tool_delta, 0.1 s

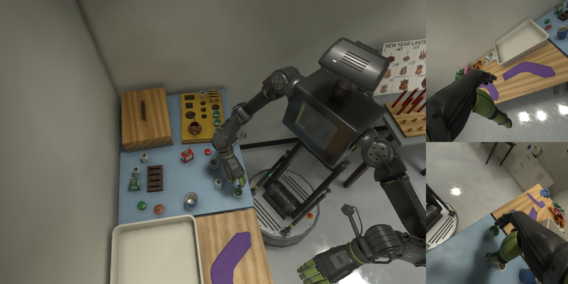R 103 1139 548, -1 100 1, 54 1 -84, 71, tips 15 3 124, 24 90 126, 6 90 125, -10 40 66, -21 39 59. L 317 893 140, 1 100 0, 94 -1 35, 96, tips 15 12 123, 21 -106 124, 4 -106 125, -13 -107 122, -28 -104 102. Base. Camera 1236, 0 84 54, 100 0 0

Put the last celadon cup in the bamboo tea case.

R487537510499500488501t500500500i500500500m500501500r500500500l501500500 L500500500500500500500 B500500500
